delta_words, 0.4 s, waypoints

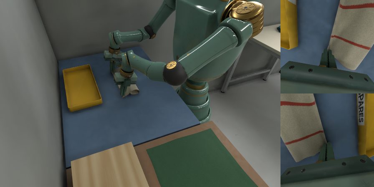R -186 661 959, -21 97 -10, -92 -23 -33, 2. L -101 662 735, -22 97 -8, 91 24 34, 2. Base. Camera 683, 0 67 74, 100 1 0

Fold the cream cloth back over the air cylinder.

R right 0 tipaway 0 open 13 L right 1 near 1 tipaway 0 open 13 B500500500
